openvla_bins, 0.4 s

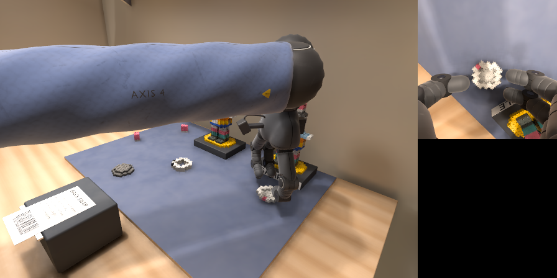R 134 99 525, -2 91 42, -13 -42 90, 50, tips 0 -37 160, 15 35 162, -15 35 162. Base. Camera 356, 2 -90 -43

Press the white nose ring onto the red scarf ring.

129 142 134 128 128 128 83 128 128 128 128 128 128 128 128 128 128 128 128
